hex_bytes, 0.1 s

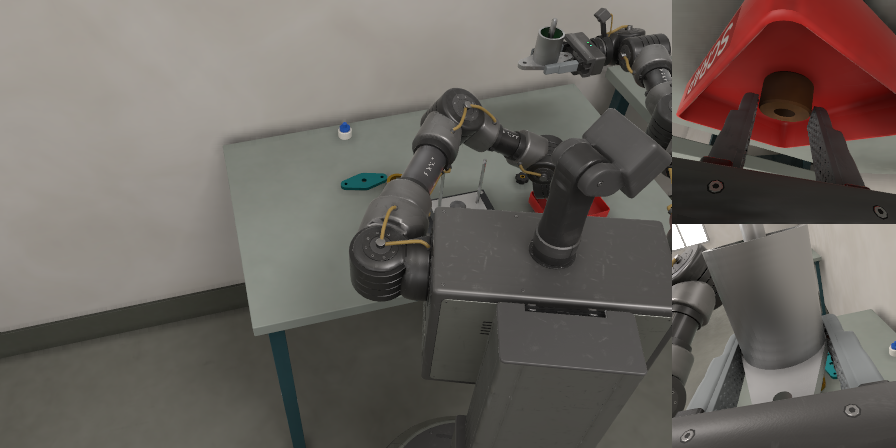R 439 816 1213, -97 0 -23, -23 0 97, 58. L 540 1138 1078, 47 77 44, -68 0 73, 40. Base. Camera 1172, -3 74 67, 100 4 0

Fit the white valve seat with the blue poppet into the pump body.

8008008008008008008ED800800800800800800887800800800
